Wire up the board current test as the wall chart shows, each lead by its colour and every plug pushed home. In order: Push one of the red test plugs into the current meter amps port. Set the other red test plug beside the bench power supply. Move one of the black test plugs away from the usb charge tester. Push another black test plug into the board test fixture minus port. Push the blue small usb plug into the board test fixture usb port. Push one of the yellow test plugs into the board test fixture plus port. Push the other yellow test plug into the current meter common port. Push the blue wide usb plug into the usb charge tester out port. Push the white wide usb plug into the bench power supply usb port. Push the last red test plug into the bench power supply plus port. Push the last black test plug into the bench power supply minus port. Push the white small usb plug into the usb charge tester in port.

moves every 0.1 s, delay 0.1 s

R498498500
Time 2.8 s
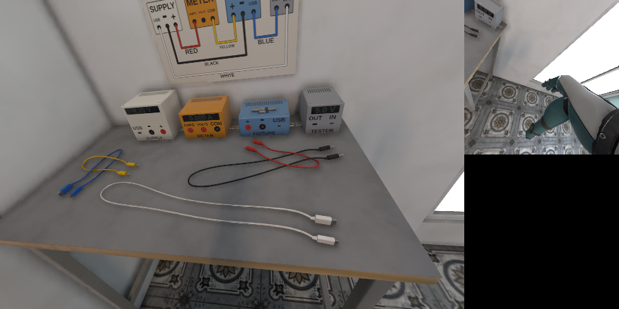C536 R612534261500600500544500590096t515488623i521606624m504606625r487607622l472604602e568486165 E526521

R498497499
R498493499e502497499
R498488498e502491498
R498483498501500499500e502485497
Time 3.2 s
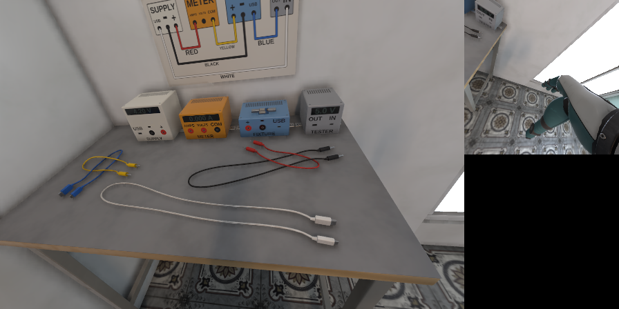C536 R612534261500600500544500590096t515488623i521606624m504606625r487607622l472604602e567486166 E526521

R498478497e502481495
R496469494502500499500e500478491
R494459490504500498500e495476485
R492452486505500498500e491476482
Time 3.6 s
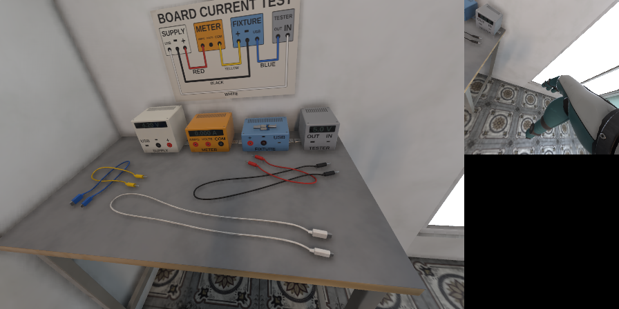C534 R614534264501600502544497590096t515488623i521606624m504606625r487607622l472604602e568489168 E526521

R492453487504500498500e491477483
R493458488503500498500e493477485
R493464490503500498500e496478486
R494464490503500498500e497479485
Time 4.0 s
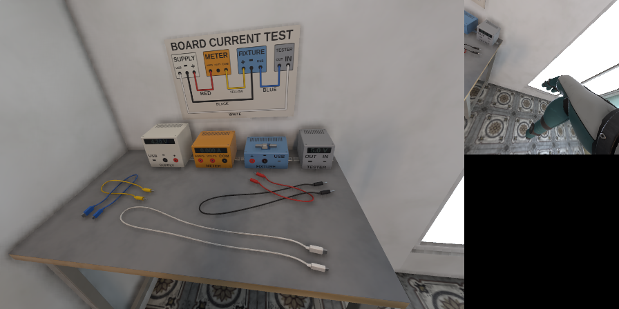C531 R614528264504600508544491589096t515488623i521606624m504606625r487607622l472604602e566490168 E526521

R494464490503500499500e497479485
R493463490503500499500e497479486
R493463490503500499500e497479486
R494465491503500498500e497479486
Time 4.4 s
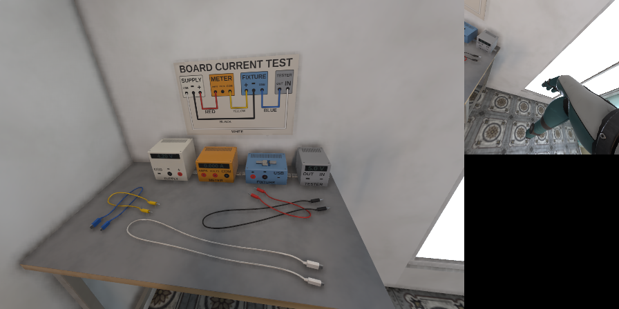C528 R615526265506599512545486588096t515488623i521606624m504606625r487607622l472604602e566493167 E526521

R494465491502500498500e498481487
R494465491502500499500e498480487
R494466492502500499500e498479488
R494466492502500499500e499480488
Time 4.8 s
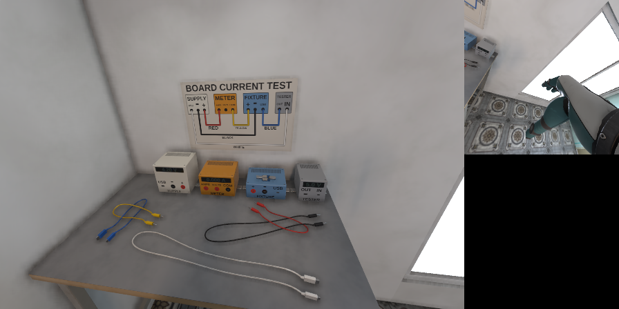C526 R616523266508598516544482588096t515488623i521606624m504606625r487607622l472604602e566494167 E526521

R494466493502500499500e499480488
R495465493502500499500e499480488
R495466493502500499500e499480489
R495468494502500499500e500481490
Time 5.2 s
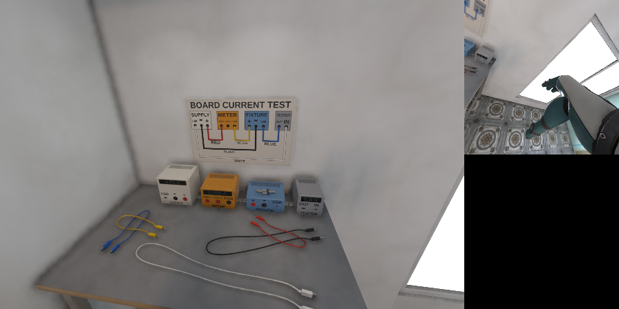C524 R616521267509598519544479587096t515488623i521606624m504606625r487607622l472604602e565496167 E526521

R495469495502500499500e500481490
R496470496501500499500e500480491
R496471496501500499500e501479492
R496470496501500499500e501480492
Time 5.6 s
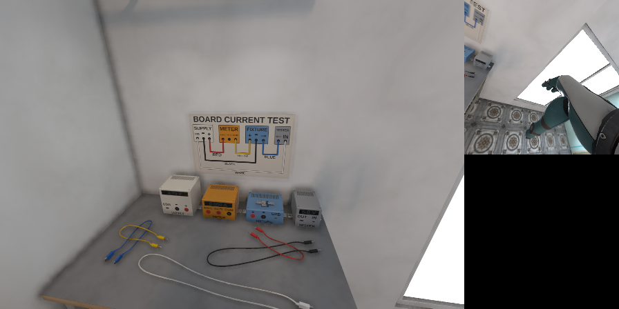C523 R616519268511597522544476587096t515488623i521606624m504606625r487607622l472604602e565497167 E526521

R496470497e501480493
R497470497501500499500e501479493
R497471498e502480494
R497471498e502480494
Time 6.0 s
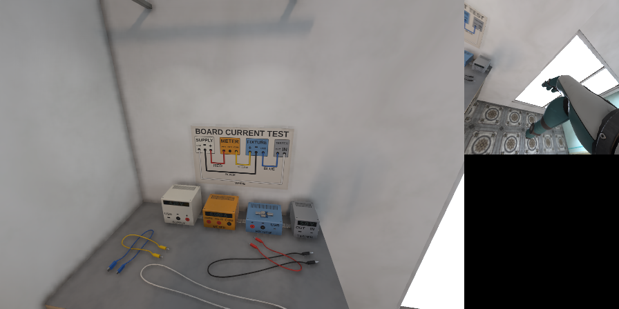C522 R617518268512597523544474586096t515488623i521606624m504606625r487607622l472604602e565498167 E526521

R498472499501500500500e502479495
R498475500e503481496
R498479500e505484495
R498484501e508487494
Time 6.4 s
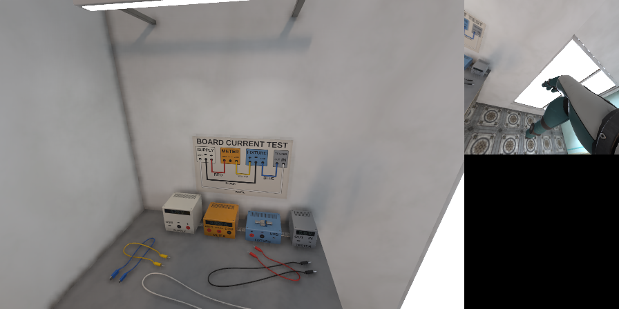C521 R617517269512596524544473586096t515488623i521606624m504606625r487607622l472604602e565498167 E526521

R499488501e507491495
R499493502e505497497
hold
hold
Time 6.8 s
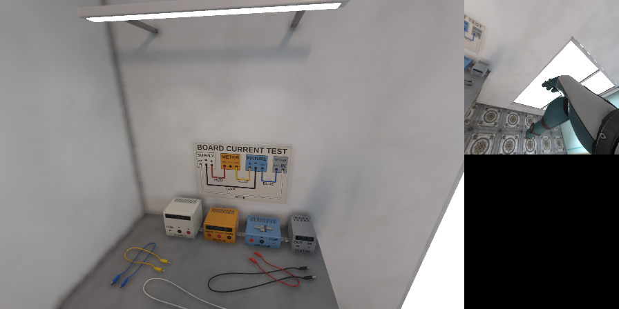C521 R617519269512596525544473586096t515488623i521606624m504606625r487607622l472604602e567499166 E526521

R499498502 E498502
E482519
E453548
E423579
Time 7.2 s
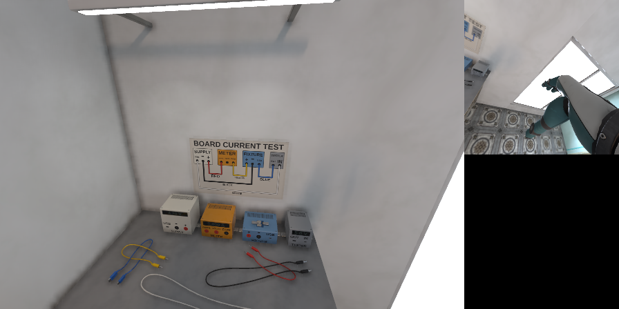C523 R615518273511596525540473587096t515488623i521606624m504606625r487607622l472604602e569498169 E524523

E404599
E404599
E425577
hold
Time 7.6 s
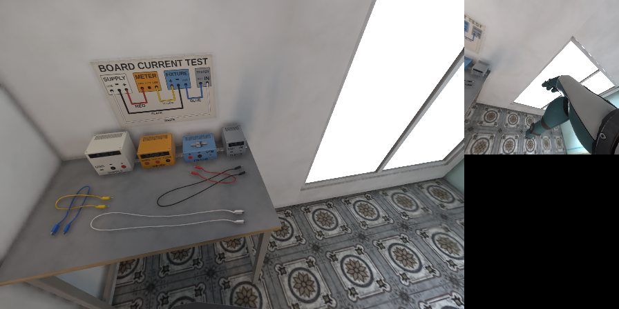C545 R590509316501596527506473596096t515488623i521606624m504606625r487607622l472604602e585489202 E503545

hold
hold
hold
hold
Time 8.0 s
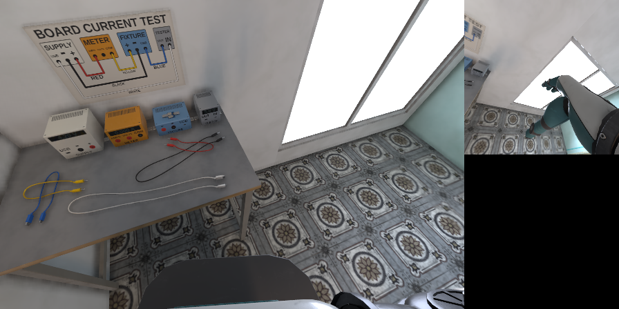C552 R580507326498596527495473596096t515488623i521606624m504606625r487607622l472604602e587487213 E497551

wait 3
R499499502
R501501503
R503503505499501500500
R506505507498502501500
R508507509498502501500
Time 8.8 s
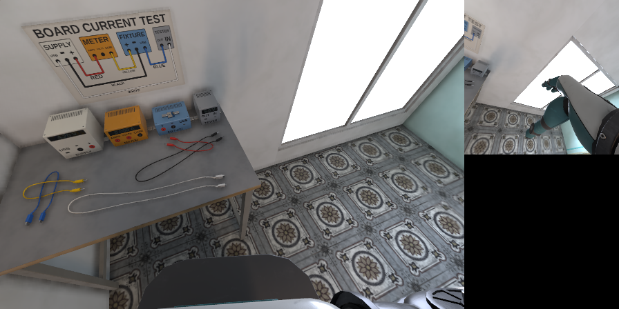C552 R581507327498596527496473596096t515488623i521606624m504606625r487607622l472604602e589487214 E497552

R510510511498502502500
R512512512498503502500
R514515514497503502500
R515518515497504502500
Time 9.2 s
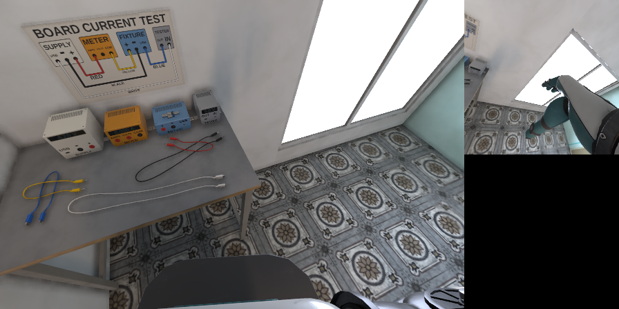C552 R586512331496597524500476597096t515488623i521606624m504606625r487607622l472604602e595491218 E497552

R516521517497505502500
R518523518497505502500
R520527520497506503500
R520530520497507503500
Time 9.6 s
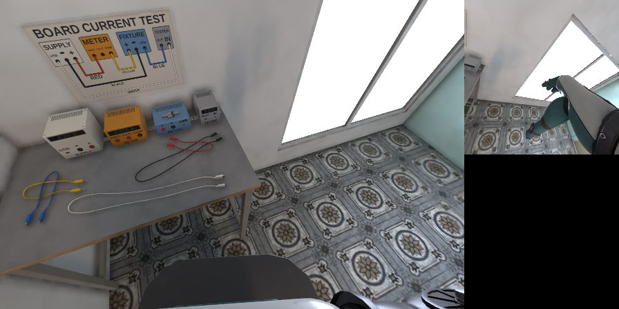C552 R594521337494598520507481598096t515488623i521606624m504606625r487607622l472604602e604498226 E497552

R521533521497508503500
R521536521498509504500
R521540521498510504500
R520544520498511504500
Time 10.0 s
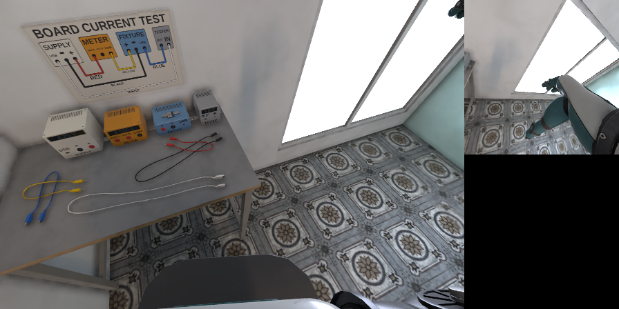C552 R603535345490598517518485597096t515488623i521606624m504606625r487607622l472604602e614511235 E497552

R520546519497512504500
R518549518498512504500
R517551516498513504500
R515555514498514505500
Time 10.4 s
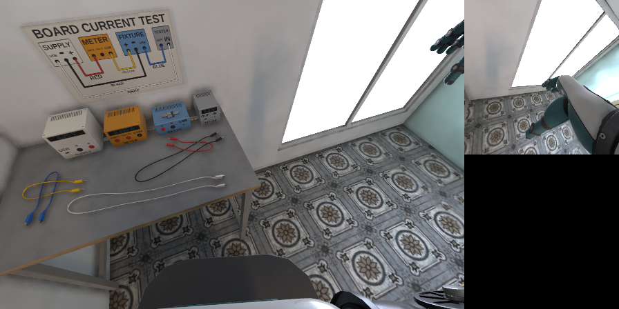C552 R611554352486598515535490593096t515488623i521606624m504606625r487607622l472604602e621530243 E497552

R514555511498515504500
R512557508499516504500
R510557505499516504500
R507557502499516504500e492557507
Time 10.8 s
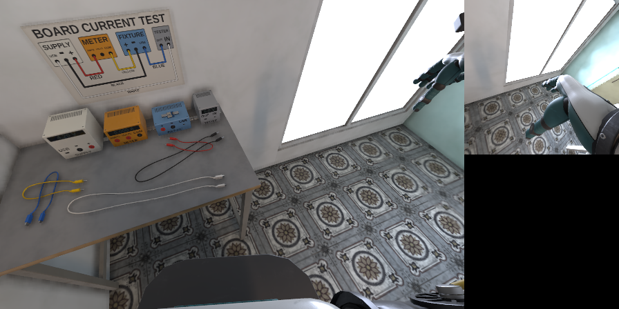C552 R618578357483597516554495584096t515488623i521606624m504606625r487607622l472604602e623553249 E497552

R506556499499517503500
R503555496499517503500
R502552494499517503500
R501549493500517502500
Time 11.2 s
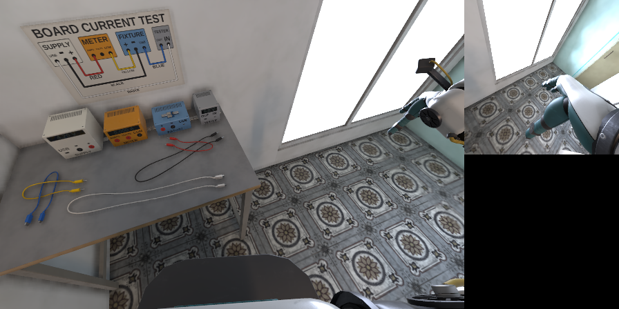C552 R621602357482596519573500569096t515488623i521606624m504606625r487607622l472604602e619575251 E497552

R500546491501516501500
R499542489501516501500
R497539488501515501500
R496536487502515500500
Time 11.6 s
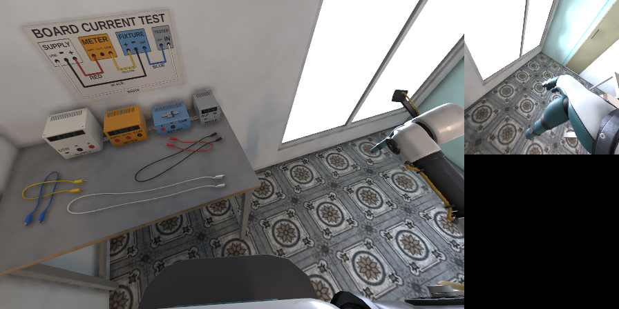C552 R622621354484596524587502550096t515488623i521606624m504606625r487607622l472604602e612593249 E497552

R495533487502514500500
R495529487501512500500
R495524487501511499500
R495521488501510499500
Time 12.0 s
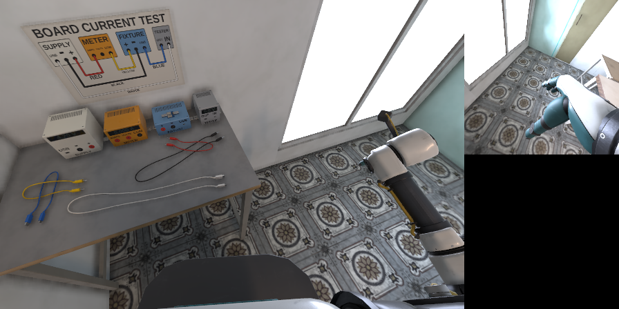C552 R621636349488595529595502532096t515488623i521606624m504606625r487607622l472604602e604605246 E497552

R495517489501508499500
R495514491500506500500
R496510493500505500500
R497507495500504500500
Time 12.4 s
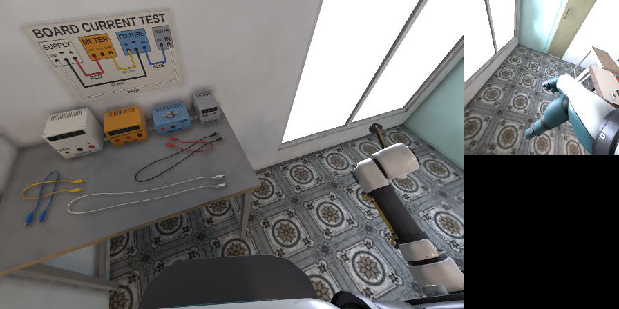C552 R619643344493595531598500520096t515488623i521606624m504606625r487607622l472604602e597612244 E497552

R498503497
hold
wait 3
R498498500
R497497500
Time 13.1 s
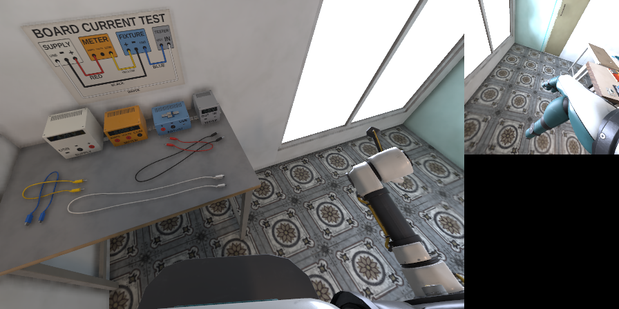C552 R619646343494595532599500517096t515488623i521606624m504606625r487607622l472604602e596614243 E497552

hold
hold
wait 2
Ri498500500m500487500r500495501
Ri496500500m500461491r500472499l501485506
